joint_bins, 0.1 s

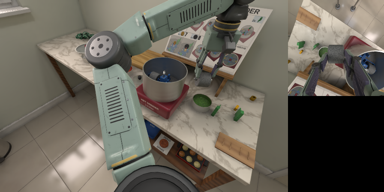R joints -38 111 67 95 65 110 107, 671 -114 1067, -1 0 -100, -11 99 0, 45. Torso joints 618. Base. Camera 234 19 1347, 67 17 -73, 24 -97 0

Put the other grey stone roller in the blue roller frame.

124 129 128 119 131 131 159 74 127 128 128 128
